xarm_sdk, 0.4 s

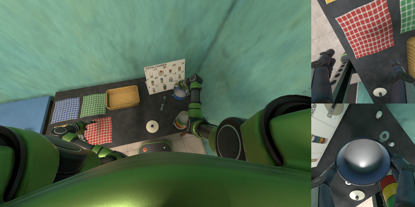R 583 -291 172, 1 0 -100, -60 -80 0, 112, tips 0 -65 146, 12 64 147, -12 64 147. L 298 471 204, 0 0 -100, 94 -35 0, 126, tips 0 75 145, 12 -74 147, -12 -74 147. Base. Camera 95 -6 1002, 43 -5 -90, -11 -99 0
right.set_servo_cartesian([583.3, -290.8, 171.9, -179.9, -0.3, -36.5])
right.set_gripper_position(754)
right.move_thumb(0.0, -65.1, 145.9)
right.move_index(11.5, 63.8, 147.1)
right.move_middle(-11.5, 63.9, 146.8)
left.set_servo_cartesian([298.4, 471.1, 204.1, 180.0, 0.0, 69.8])
left.set_gripper_position(850)
left.move_thumb(0.0, 75.2, 145.4)
left.move_index(11.5, -74.1, 146.5)
left.move_middle(-11.5, -74.1, 146.5)
base.move(0.0, 0.0, 0.0)

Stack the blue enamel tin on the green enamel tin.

right.set_servo_cartesian([540.1, -280.8, 241.4, -180.2, 0.1, -42.3])
right.set_gripper_position(656)
right.move_thumb(0.0, -42.5, 148.8)
right.move_index(11.5, 44.1, 149.2)
right.move_middle(-11.5, 42.1, 148.9)
left.set_servo_cartesian([298.5, 471.0, 204.1, 180.0, 0.0, 69.8])
base.move(0.0, 0.1, 0.0)
